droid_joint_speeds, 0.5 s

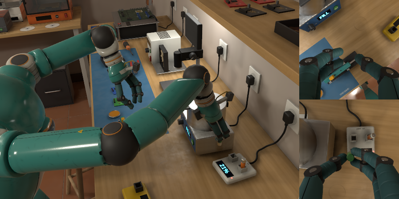R joints 117 50 -75 68 -95 79 -55, 701 -146 137, 34 4 -94, 16 -99 1, 5, tips 0 -12 145, 12 12 146, -12 9 146. L joints 114 52 -53 116 -91 95 -39, 458 16 204, 28 -23 -93, -63 -78 0, 21, tips 0 20 146, 12 -19 147, -12 -18 146. Torso joints 393. Camera 389 -846 747, 12 84 -53, 98 -19 -7

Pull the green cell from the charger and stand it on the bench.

[0.00, 0.30, 0.02, 0.94, 0.06, 0.17, 0.52, 1.00, 0.000, 0.002, 0.000, 0.000, -0.003, -0.002, 0.000, -0.002, 0.000, -0.01, 0.00, 0.00, 0.00, 0.00, 0.00, 0.00, 0.83, 0.000, 0.000, 0.000, 0.000, 0.000, 0.000, 0.000, 0.000, 0.000, 0.002]
